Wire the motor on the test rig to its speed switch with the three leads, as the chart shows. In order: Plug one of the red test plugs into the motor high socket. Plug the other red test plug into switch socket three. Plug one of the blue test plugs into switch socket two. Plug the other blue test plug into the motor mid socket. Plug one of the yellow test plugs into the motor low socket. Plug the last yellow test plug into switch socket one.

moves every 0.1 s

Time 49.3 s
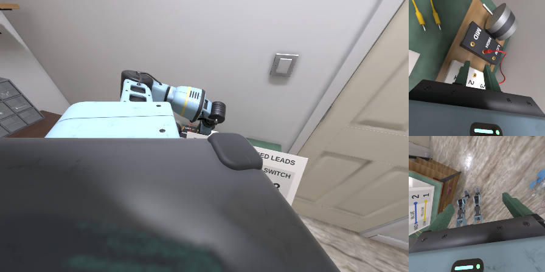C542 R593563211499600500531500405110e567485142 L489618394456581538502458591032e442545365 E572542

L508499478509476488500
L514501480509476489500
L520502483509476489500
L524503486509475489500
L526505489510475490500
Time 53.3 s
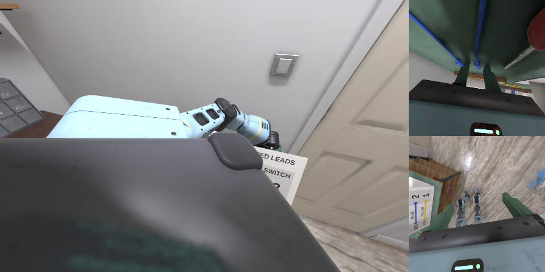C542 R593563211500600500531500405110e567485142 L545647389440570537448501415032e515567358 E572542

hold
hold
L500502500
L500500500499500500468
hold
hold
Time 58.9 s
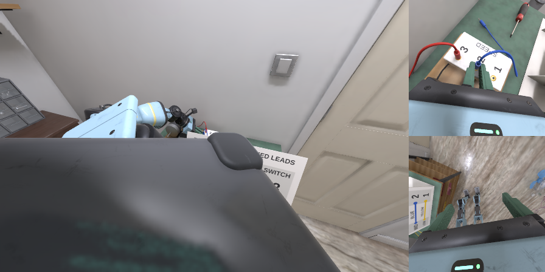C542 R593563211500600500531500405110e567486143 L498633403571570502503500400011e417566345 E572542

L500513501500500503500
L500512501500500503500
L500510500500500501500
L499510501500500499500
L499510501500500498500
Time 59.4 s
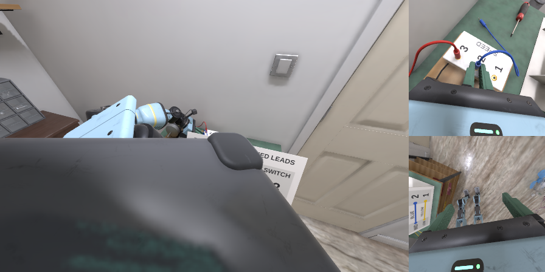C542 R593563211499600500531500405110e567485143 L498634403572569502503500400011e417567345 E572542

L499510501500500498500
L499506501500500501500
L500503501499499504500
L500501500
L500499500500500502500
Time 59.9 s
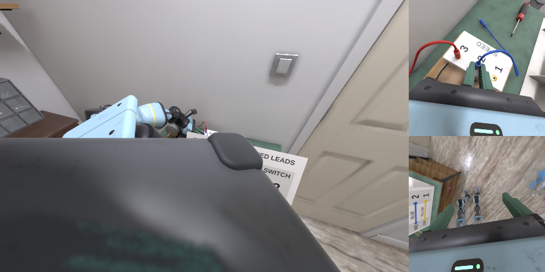C542 R593563211499600500531500405110e567485142 L498634402572570502504500400011e417566344 E572542

hold
hold
L500503500500500499500
L500507500500500498500
L499509501500500497500
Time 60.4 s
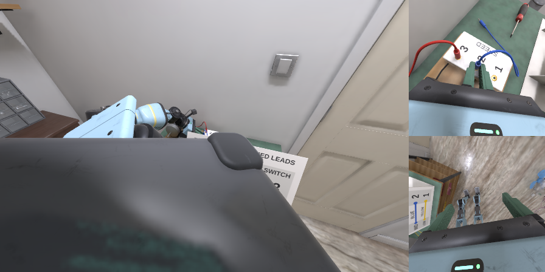C542 R593563211500600500531500405110e567485143 L498634403573568502503500400011e417567345 E572542

L499511501500500497500
L499512501500500497500
L499512501500499498500
L499511501499499502500
L500511501499499505500
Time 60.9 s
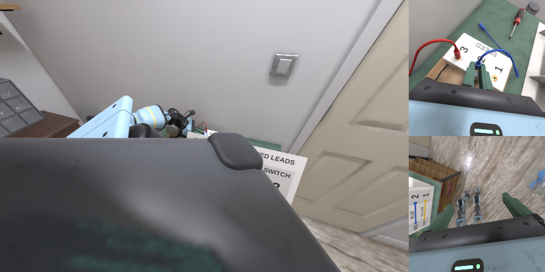C542 R593563211499600500531500405110e567485143 L498634403576565502503500400011e417570343 E572542

L500511501499499507500e503494506
L500512500499500509500
L501512500500500510500
L501512500500500510500
L500512500499500505500
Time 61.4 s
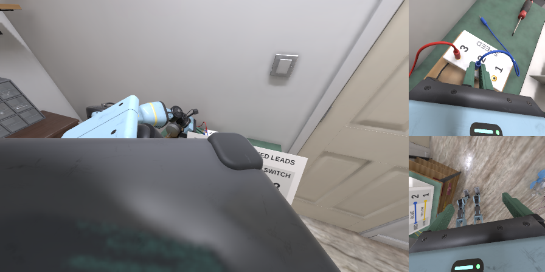C542 R593563211500600500531500405110e567485143 L499634403569572503504500400011e418565346 E572542

L500512500499500500500
L499511501500500498500
L499511501500500498500
L500507501
L500503500500500503500
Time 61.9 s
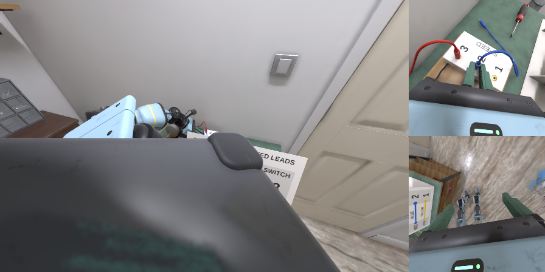C542 R593563211499600500531500405110e567485143 L498634403572569503504500400011e417567344 E572542

L500501500
L500499500
hold
hold
hold
L500500500
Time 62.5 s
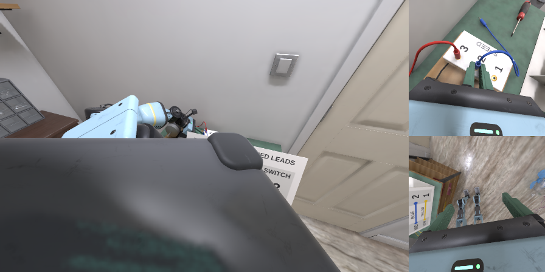C542 R593563211500600500531500405110e567485142 L498634402571570502503500400011e417565344 E572542

L500501500500500500521
hold
hold
L500501500
L499500500
L497496499500501500500
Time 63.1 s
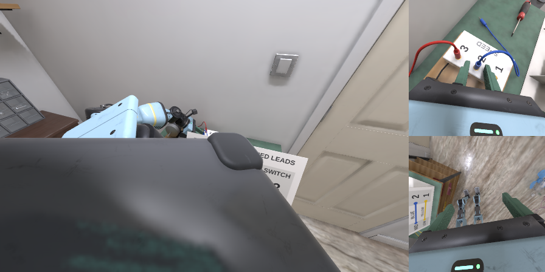C542 R593563211500600500531500405110e567485142 L498634403571570503503500400032e417565345 E572542

L494490498501502501500
L490483497505504503500
L488478495508508504500e488487491
L487475493512512506500e487487489
L488474493515515508500e489485491
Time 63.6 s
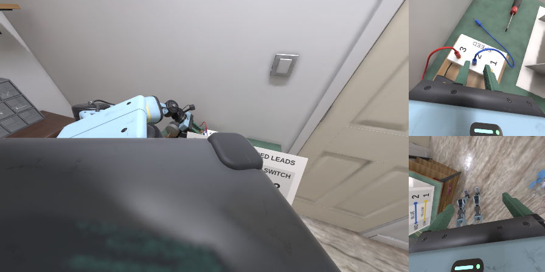C542 R593563211500600500531500405110e567485142 L493624401567574503491512401032e412560341 E572542

L492475492516517508500
L497476491517519508500
L502478491517520508500
L507480491516521508500
L513484492516521508500e503492505
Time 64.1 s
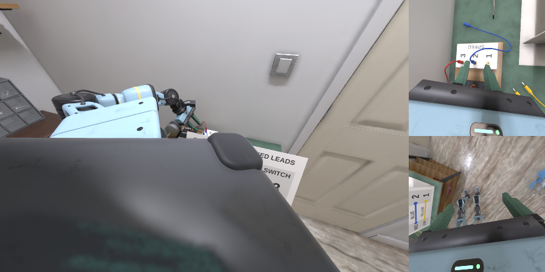C542 R593563211500600500531500405110e567485142 L492611396556583506455536419032e409551339 E572542

L518489493516521507500
L523494495516520506500
L526499497516521507500
L527504499516521506500
L527507499516522506500e516499517
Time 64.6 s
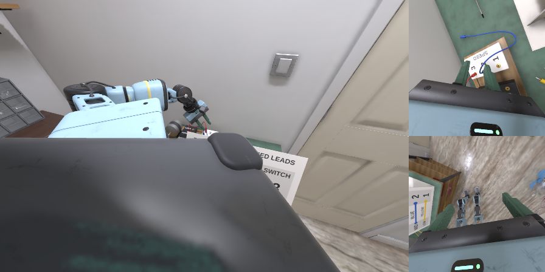C542 R593563211500600500531500405110e567485142 L504609394548587511424548456032e415547346 E572542

L526510500516522506500e519501518
L527511502516522505500
L525513503515521505500
L525513503515521504500
L525514504516522504500
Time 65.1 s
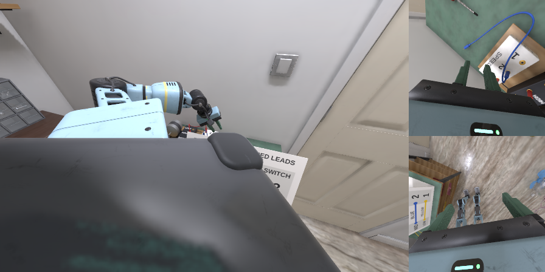C542 R593563211499600500531500405110e567485142 L518615395545588517411545505032e426547356 E572542

L524515504516522504500
L524516504517521504500
L523516504517521503500
L522517505517521503500
L522517505517520503500
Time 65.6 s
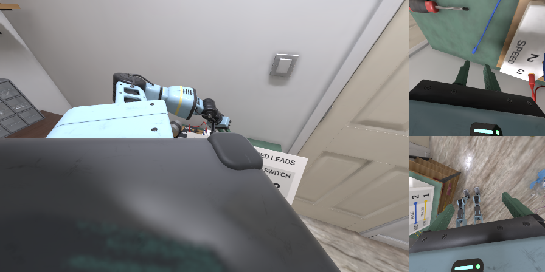C542 R593563211500600500531500405110e567485142 L531624398547584526420529553032e438546363 E572542

L522518505517520503500
L521519506517520503500
L519519506516517502500
L516517505513514501500
L512513504509510501500
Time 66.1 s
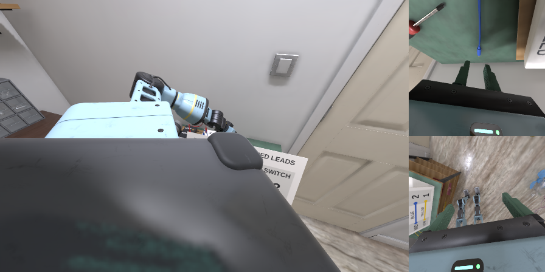C542 R593563211499600500531500405110e567485142 L542633401553578533443505582032e451548368 E572542

L507510503506506501500
L504505501
L501502501501500500500
L500500500
hold
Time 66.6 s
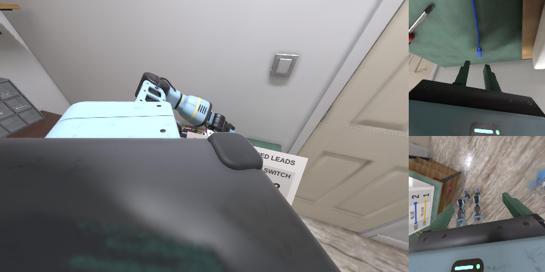C542 R593563211500600500531500405110e567485142 L544636402554577534447500585032e454549369 E572542

L500500500
L501503501
L503508502
L505513504
L506517506
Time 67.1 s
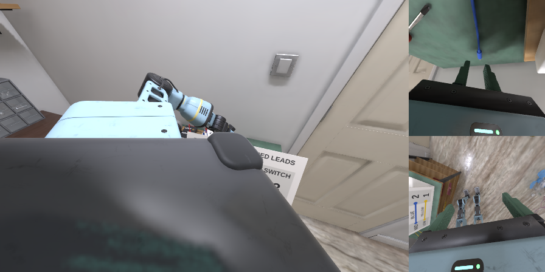C542 R593563211499600500531500405110e567485142 L545639403554577534447500585032e457549370 E572542

L506519506500499499500
L505518504
L504513502
L502509501
L501506501
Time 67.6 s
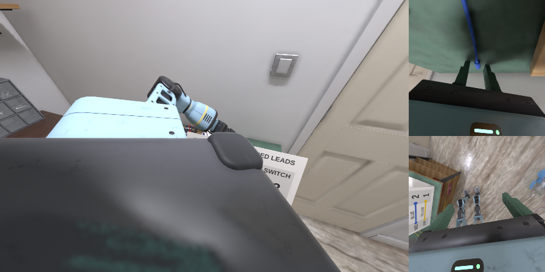C542 R593563211499600500531500405110e567485142 L548647405555576535446500584032e464553370 E572542

L500503501
hold
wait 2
L501501500
L501500500500500500468
hold
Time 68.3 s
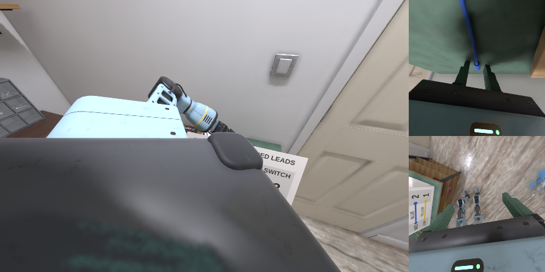C542 R593563211499600500531500405110e567485142 L548648405554576535446500584029e465553371 E572542

hold
L501500500
L500499500
L499495500500501501500
L497489501502503502500
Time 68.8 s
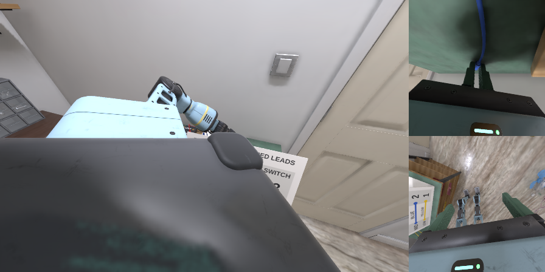C542 R593563211499600500531500405110e567485142 L548647405554577535447500585010e464552370 E572542

L495483500504507505500
L493480499506511507500
L492479499508516509500
L490482499510520511500
L490484499512522512500
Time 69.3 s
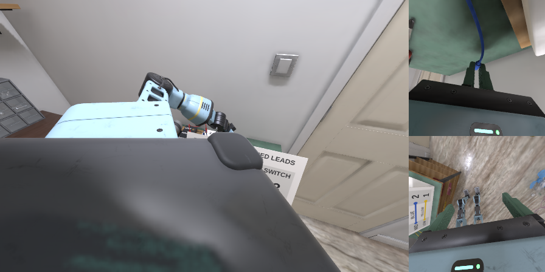C542 R593563211499600500531500405110e567485142 L545638405551580532465485592010e456549369 E572542

L490487498512523513500
L489488498512523512500
L489488499512524511500
L488489499512524510500
L488490499512524510500
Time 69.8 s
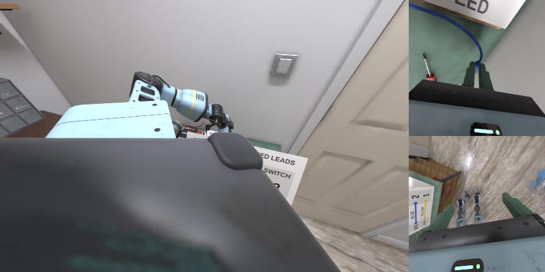C542 R593563211499600500531500405110e567485142 L538630404546584529516460590010e449547367 E572542

L487490499513524509500e486500495
L488490499513524509500e484500495
L487490499513524508500e484501494
L487490499512524507500
L486492498513524508500
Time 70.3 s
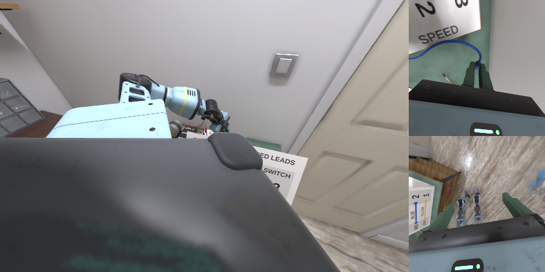C542 R593563211500600500531500405110e567485142 L531625403545585528559448562010e440547364 E572542

L486492498514525507500
L486492499514524506500
L486493499514523506500
L486493499515524506500e484498491
L486493499515523505500
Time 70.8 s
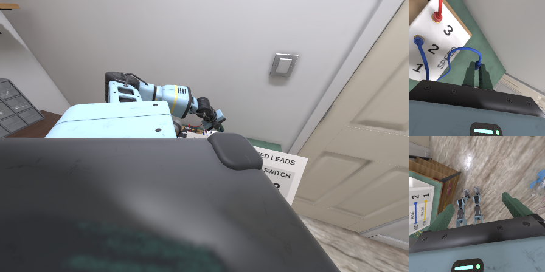C542 R593563211499600500531500405110e567485142 L523621402547583530584447515010e432545360 E572542

L486493499516523504500
L486494499517523505500
L486494500517522504500
L486494499517521504500
L486494499518521504500e485494488
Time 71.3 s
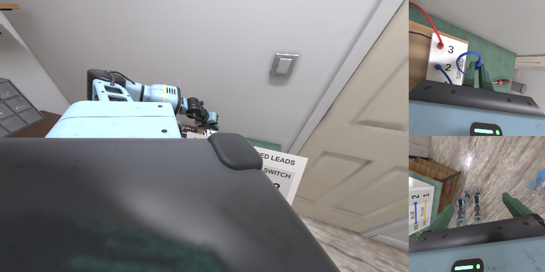C542 R593563211499600500531500405110e567485142 L515617401553578533583458464011e424541354 E572542

L486495499519521503500e486494488
L486495499520520503500
L485495499520519503500
L481495498519518503500
L476496498518516502500
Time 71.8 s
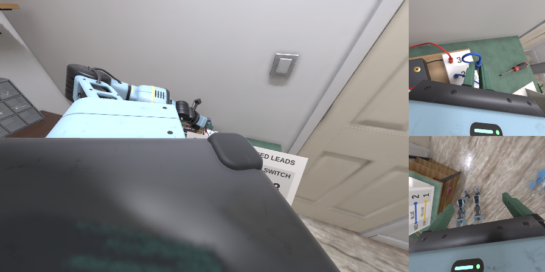C542 R593563211499600500531500405110e567485142 L507614401562568539564484425011e417536347 E572542

L468497497515512501500
L459500496511508501500
L452506496506505501500
L449513496
L455518496501500500500
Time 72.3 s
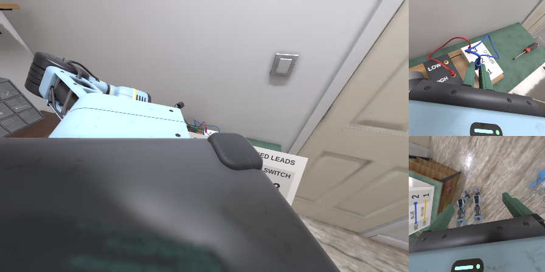C542 R593563211499600500531500405110e567485142 L485616398566563541552499415011e410528338 E572542

L464520497
L476518498
L487514499
L495508499
hold
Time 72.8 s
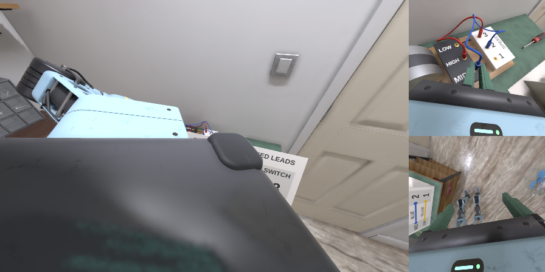C542 R593563211499600500531500405110e567485142 L473624397566562541553500415011e407531335 E572542

hold
hold
hold
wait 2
L500503501
L500506503500500501500
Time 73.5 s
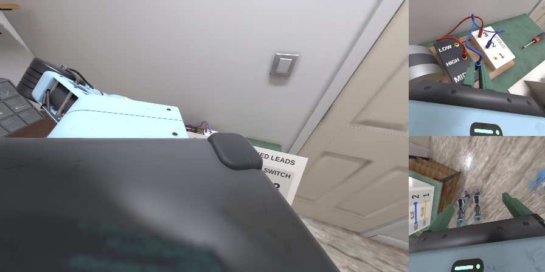C542 R593563211499600500531500405110e567485142 L473625397566563541553500415011e407531335 E572542

L500509504
L500511503
L500510501
L500508500
L500506500
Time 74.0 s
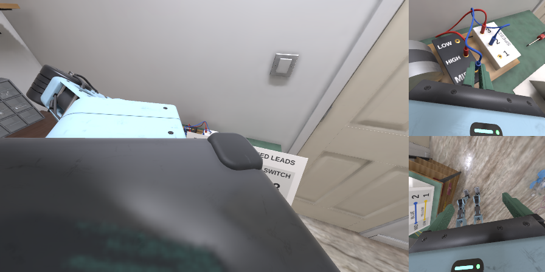C542 R593563211499600500531500405110e567485142 L473630398566563541553500415011e408535337 E572542

L500505501
L500503501500500501500
hold
hold
L500505501
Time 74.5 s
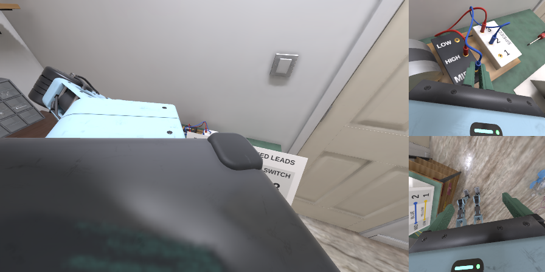C542 R593563211499600500531500405110e567485142 L473630398566563541553500415011e408536337 E572542

L500509501
L500511501500500501500
L500512501499500502500
L500513501498500504500
L500511501
